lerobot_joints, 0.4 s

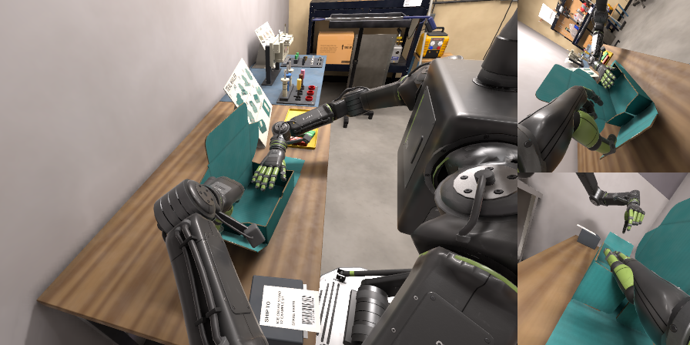R joints 49 43 -71 81 -45 59 96, 416 -82 16, -19 49 -85, 1 87 50, 29, tips 55 104 74, 26 143 97, 4 154 102, -18 145 97, -40 123 85. L joints 57 65 -54 112 109 -60 -60, 434 190 172, 26 -17 -95, 3 99 -17, 43, tips 16 -8 120, 15 -90 124, 6 -44 74, -10 -40 65, -22 -40 58. Torso joints 388. Base. Camera 204 490 592, 34 -70 -63, -92 -40 -5
{"right_j1.pos": 49.2, "right_j2.pos": 42.7, "right_j3.pos": -71.4, "right_j4.pos": 80.5, "right_j5.pos": -44.5, "right_j6.pos": 59.5, "right_j7.pos": 95.9, "right_grip.pos": 30, "right_thumb_x.pos": 54.8, "right_thumb_y.pos": 104.5, "right_thumb_z.pos": 74.0, "right_index_x.pos": 26.4, "right_index_y.pos": 143.4, "right_index_z.pos": 97.1, "right_middle_x.pos": 4.1, "right_middle_y.pos": 153.7, "right_middle_z.pos": 101.6, "right_ring_x.pos": -17.6, "right_ring_y.pos": 144.7, "right_ring_z.pos": 97.2, "right_little_x.pos": -40.1, "right_little_y.pos": 123.0, "right_little_z.pos": 84.9, "left_j1.pos": 57.1, "left_j2.pos": 65.3, "left_j3.pos": -53.6, "left_j4.pos": 111.7, "left_j5.pos": 108.7, "left_j6.pos": -60.3, "left_j7.pos": -59.6, "left_grip.pos": 45, "left_thumb_x.pos": 15.5, "left_thumb_y.pos": -8.5, "left_thumb_z.pos": 119.6, "left_index_x.pos": 14.6, "left_index_y.pos": -90.2, "left_index_z.pos": 124.0, "left_middle_x.pos": 6.4, "left_middle_y.pos": -43.7, "left_middle_z.pos": 73.6, "left_ring_x.pos": -9.7, "left_ring_y.pos": -40.4, "left_ring_z.pos": 65.0, "left_little_x.pos": -21.7, "left_little_y.pos": -39.7, "left_little_z.pos": 58.4, "t1.pos": 388.0, "forward.pos": 0.0, "left.pos": 0.0, "turn_left.pos": 0.0}

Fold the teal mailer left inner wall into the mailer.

{"right_j1.pos": 48.4, "right_j2.pos": 42.0, "right_j3.pos": -71.3, "right_j4.pos": 79.0, "right_j5.pos": -43.9, "right_j6.pos": 60.2, "right_j7.pos": 94.9, "right_grip.pos": 30, "right_thumb_x.pos": 52.9, "right_thumb_y.pos": 105.1, "right_thumb_z.pos": 74.2, "right_index_x.pos": 26.4, "right_index_y.pos": 143.4, "right_index_z.pos": 97.0, "right_middle_x.pos": 4.1, "right_middle_y.pos": 153.2, "right_middle_z.pos": 101.9, "right_ring_x.pos": -17.4, "right_ring_y.pos": 144.1, "right_ring_z.pos": 97.6, "right_little_x.pos": -40.0, "right_little_y.pos": 123.0, "right_little_z.pos": 84.9, "left_j1.pos": 52.7, "left_j2.pos": 68.9, "left_j3.pos": -51.9, "left_j4.pos": 90.3, "left_j5.pos": 132.2, "left_j6.pos": -75.0, "left_j7.pos": -80.6, "left_grip.pos": 50, "left_thumb_x.pos": 15.1, "left_thumb_y.pos": -2.7, "left_thumb_z.pos": 124.9, "left_index_x.pos": 14.9, "left_index_y.pos": -90.8, "left_index_z.pos": 125.5, "left_middle_x.pos": 6.4, "left_middle_y.pos": -43.4, "left_middle_z.pos": 74.6, "left_ring_x.pos": -9.7, "left_ring_y.pos": -40.3, "left_ring_z.pos": 65.6, "left_little_x.pos": -20.7, "left_little_y.pos": -38.6, "left_little_z.pos": 59.7, "t1.pos": 386.9, "forward.pos": 0.1, "left.pos": 0.0, "turn_left.pos": 0.0}
